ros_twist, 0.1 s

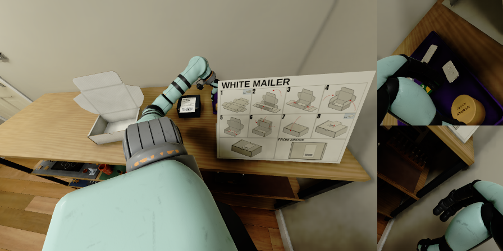R 347 -209 883, 0 0 -100, 71 71 0, 37, tips 13 14 105, 18 64 106, 4 64 105. L 389 531 923, 0 0 -100, -91 41 0, 57, tips 13 -5 105, 18 -74 106, 4 -75 105. Base. Head 69 46. Camera 97 76 1345, 14 65 -75, 92 -36 -14

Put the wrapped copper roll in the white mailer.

right_twist: {linear: {x: -0.008, y: 0.002, z: -0.092}, angular: {x: 0.00, y: 0.09, z: -0.01}}
right_gripper: {position: 0.037}
right_thumb: {thumb_x: 0.000, thumb_y: 0.000, thumb_z: 0.000}
right_index: {index_x: 0.000, index_y: 0.000, index_z: 0.000}
right_middle: {middle_x: 0.000, middle_y: 0.000, middle_z: 0.000}
left_twist: {linear: {x: 0.000, y: 0.000, z: 0.000}, angular: {x: 0.00, y: 0.00, z: 0.00}}
left_gripper: {position: 0.058}
left_thumb: {thumb_x: 0.000, thumb_y: 0.000, thumb_z: 0.000}
left_index: {index_x: 0.000, index_y: 0.000, index_z: 0.000}
left_middle: {middle_x: 0.000, middle_y: 0.000, middle_z: 0.000}
cmd_vel: {linear: {x: 0.000, y: 0.000}, angular: {z: 0.00}}
head: {pan: 0.00, tilt: 0.00}
